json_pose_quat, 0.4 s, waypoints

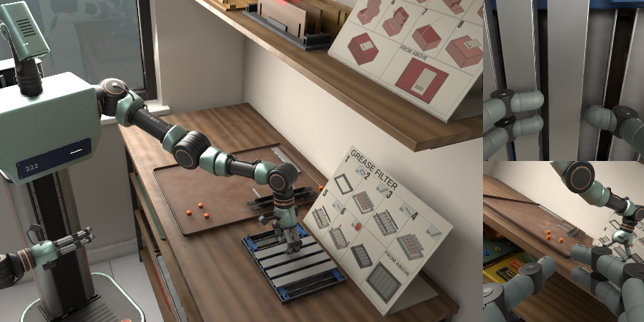R 356 -43 114, 6 100 -1, 84 -4 53, 13, tips 0 -16 146, 12 14 146, -12 14 146. L 709 413 22, 21 -7 -98, -91 35 -22, 33, tips 0 26 129, 12 -24 130, -12 -24 130. Base. Camera 1337 -401 974, -60 59 -53, 69 73 2
{"right": {"position": [0.356, -0.043, 0.114], "rotation": [0.320, -0.362, -0.612, -0.625], "gripper": 0.013, "thumb": [0.000, -0.016, 0.146], "index": [0.012, 0.014, 0.146], "middle": [-0.012, 0.014, 0.146]}, "left": {"position": [0.709, 0.413, 0.022], "rotation": [0.067, -0.563, 0.820, -0.086], "gripper": 0.033, "thumb": [0.000, 0.026, 0.129], "index": [0.012, -0.024, 0.130], "middle": [-0.012, -0.024, 0.130]}, "base": [0.000, 0.000, 0.000]}

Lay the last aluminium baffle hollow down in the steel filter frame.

{"right": {"rotation": [0.321, -0.363, -0.612, -0.625], "thumb": [0.000, -0.015, 0.146], "index": [0.012, 0.014, 0.145], "middle": [-0.012, 0.013, 0.146]}, "left": {"position": [0.705, 0.434, 0.075], "rotation": [0.087, -0.580, 0.805, -0.091], "index": [0.012, -0.024, 0.131], "middle": [-0.012, -0.025, 0.130]}}
